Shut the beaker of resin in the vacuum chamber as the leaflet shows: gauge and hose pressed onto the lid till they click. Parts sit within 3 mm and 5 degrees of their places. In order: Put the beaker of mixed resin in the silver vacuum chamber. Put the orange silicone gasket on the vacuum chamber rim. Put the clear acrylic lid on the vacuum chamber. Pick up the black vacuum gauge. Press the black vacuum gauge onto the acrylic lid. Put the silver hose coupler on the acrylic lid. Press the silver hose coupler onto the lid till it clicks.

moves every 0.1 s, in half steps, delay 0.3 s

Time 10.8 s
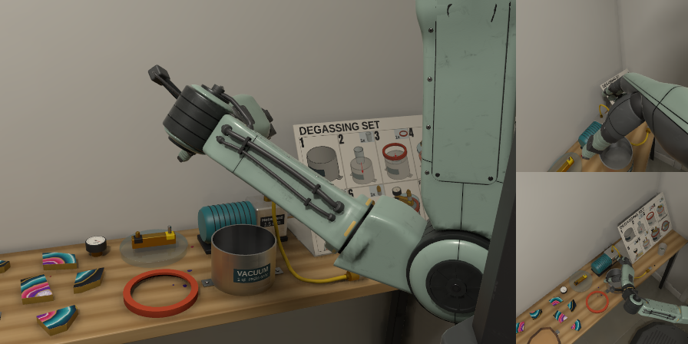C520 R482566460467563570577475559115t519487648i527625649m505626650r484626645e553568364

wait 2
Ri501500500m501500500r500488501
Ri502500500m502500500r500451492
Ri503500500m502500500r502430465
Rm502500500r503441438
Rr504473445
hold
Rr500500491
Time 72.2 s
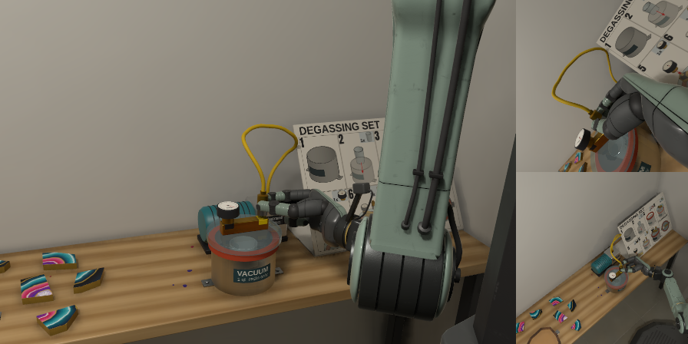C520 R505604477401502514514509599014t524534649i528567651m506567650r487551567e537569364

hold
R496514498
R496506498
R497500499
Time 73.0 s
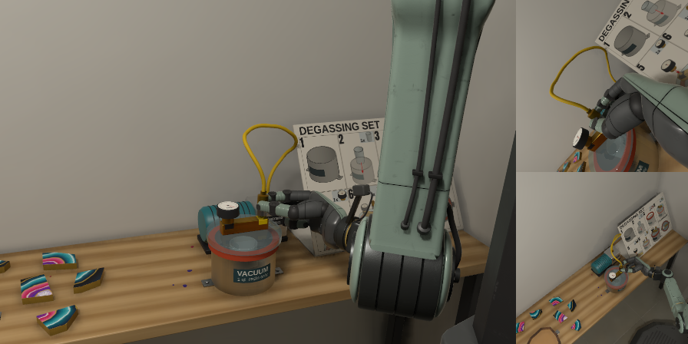C520 R505605477401503514514509599014t525534649i529567651m505566650r487551567e536569364

hold
Rt500536487i498481492m502484492
R497498499502500499500t499529490i499484494m502488494r500501500
R499498498506500499500t499522494i499488496m501491496
R499498498510500497500t498517496i498491497m500493497
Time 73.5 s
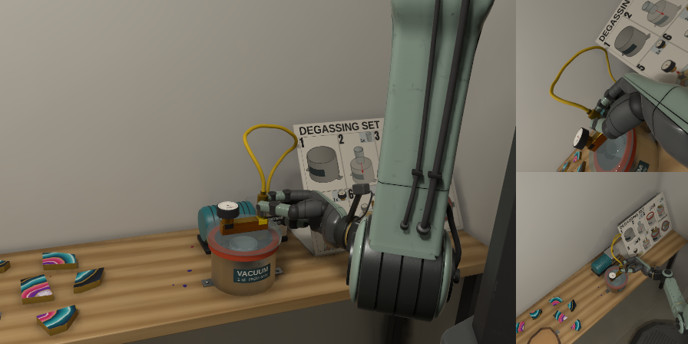C520 R505605477401503514514509599014t525534649i529566651m506567650r487551567e536569364

R499498498511500496500t498514497i498492497m500493497
R499498498510500497500t499513497i499494497m500494497
R500498500506500499500t499511497i499495498m500495497
R500500500t499510498m500495498
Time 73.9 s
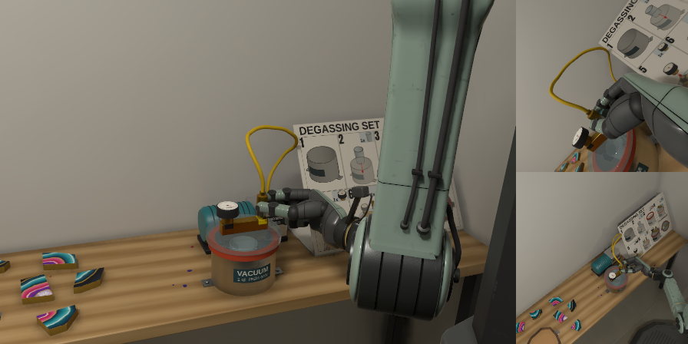C520 R505604477401505514514502599016t525532649i531566651m508568650r487552567e536569364

Ri499496499m500496498r500499501
Rt498509498r500499502
hold
Rt499506499i500497499m500497499
Rt500502500i500499500m500499500r500500499
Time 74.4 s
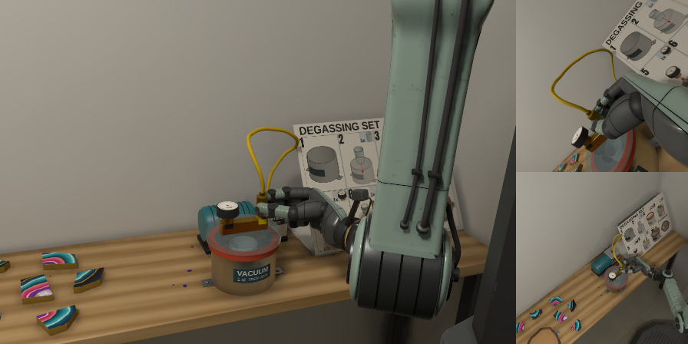C520 R505604477401505514514499599017t524532649i531566651m508568650r487551569e537569364

Rt501500500i500501500m500501500
Rt501500500
R500500500502500499500t500500499i500501500m500501500
Rt500499500i500502500m500501500
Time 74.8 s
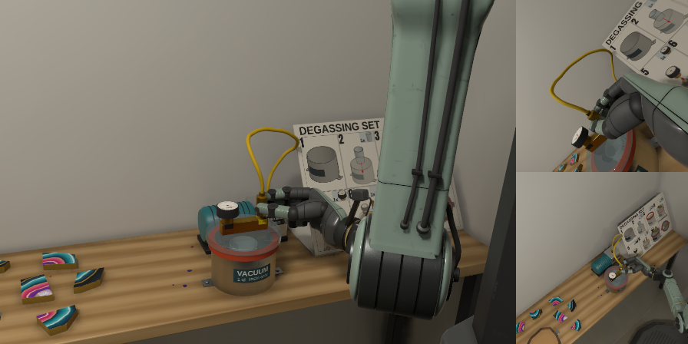C520 R505604477401505514514499599019t524530650i531567651m509569650r487551568e537569364

Rt500497500i500503500m500503500
Rt498495500i500508500m500508500r500499503
Rt497493499i500513499m500513499r500499506
Rt496495499i500514499m500512499r500497508
Rt497498500m500508500r500498507
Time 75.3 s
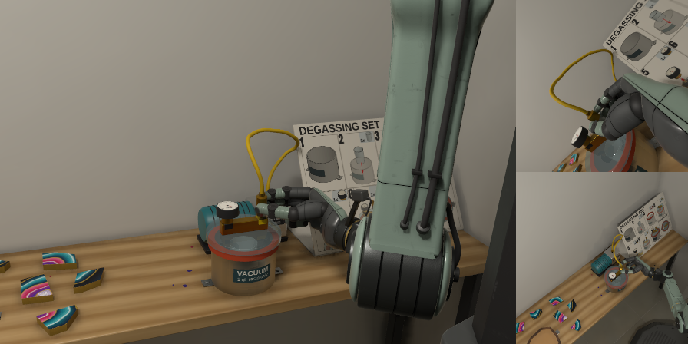C520 R505604477401505514514499599024t524528650i531570651m509571650r487551568e537569364

Rt498501500r500499505
R499500498t499503500r500500503
R498496497498500501500t499504500r500500502
R495492496
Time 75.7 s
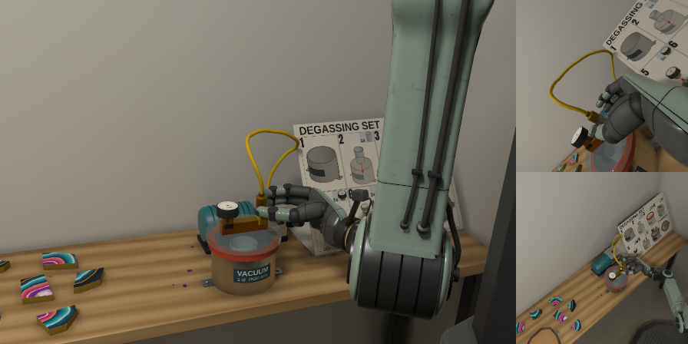C520 R505604477401505514514499599043t520522649i531584650m509585650r487548577e537569364

R494490494t500503500
R497490495
R498494497498500501500
hold
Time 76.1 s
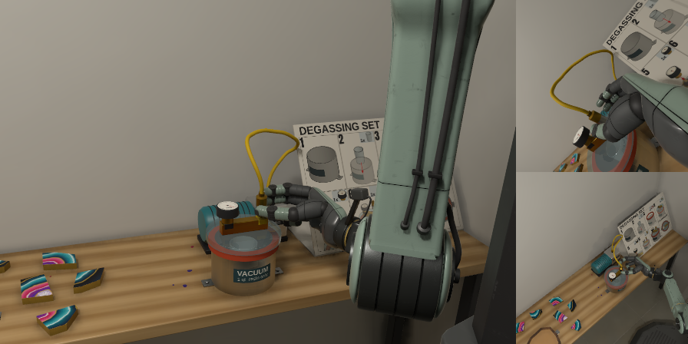C520 R504603476401505514514499599040t519526649i531585650m509585650r487548579e536569363

hold
hold
Rt500504500i500497500m500496500
Rt500505500i500496500m500495500
